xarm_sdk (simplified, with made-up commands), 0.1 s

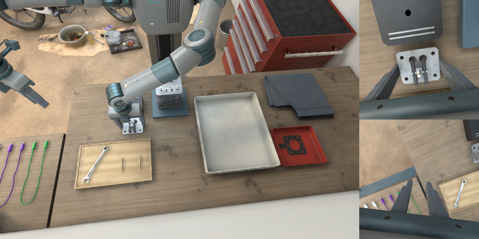R 559 -511 226, 0 0 -100, 52 85 0, 33. L 593 -211 14, 0 0 -100, 2 100 0, 95. Base. Camera 973 -44 813, -43 7 -90, 12 99 2
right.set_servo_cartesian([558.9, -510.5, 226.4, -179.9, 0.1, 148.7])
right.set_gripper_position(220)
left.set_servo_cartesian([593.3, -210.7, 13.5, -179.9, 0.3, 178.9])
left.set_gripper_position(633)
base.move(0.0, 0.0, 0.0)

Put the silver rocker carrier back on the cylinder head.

right.set_servo_cartesian([558.8, -510.4, 226.5, -179.9, 0.1, 148.7])
left.set_servo_cartesian([593.5, -211.5, 19.3, -179.9, 0.3, 178.9])
left.set_gripper_position(525)
base.move(0.0, -0.2, 0.0)
